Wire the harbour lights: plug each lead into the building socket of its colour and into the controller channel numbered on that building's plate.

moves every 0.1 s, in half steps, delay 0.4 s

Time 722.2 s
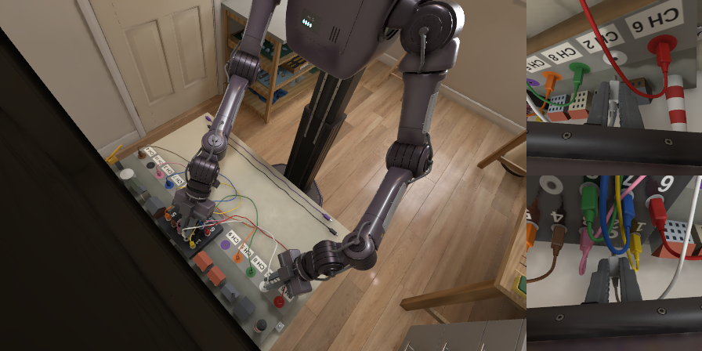C556 R460684312473579445589500455011e498618427 L523690279441579485525500403011e610619348

hold
L500496504
R502496504
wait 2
R500502504 L501500502
R500506504 L501504502
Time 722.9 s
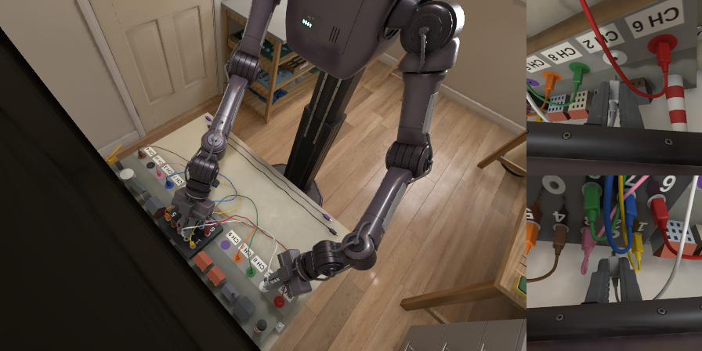C556 R459684312473579445589500455011e498619428 L523690279441579485525500403011e610619348

R502510504 L500512504
R502516504 L500518504
R502520504 L500520504
R502520504 L499520503
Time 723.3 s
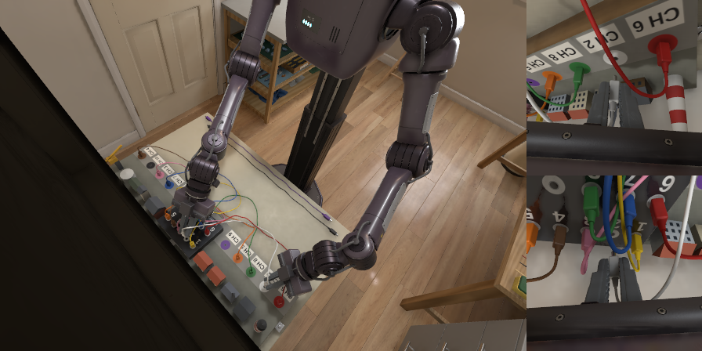C556 R459684312473579445589500455011e498619428 L523691279441579485525500403011e610619348

R500514504 L501514502
R500508504 L501508502
R502508504 L502506504
R502510505502500499500 L504510505501500497500
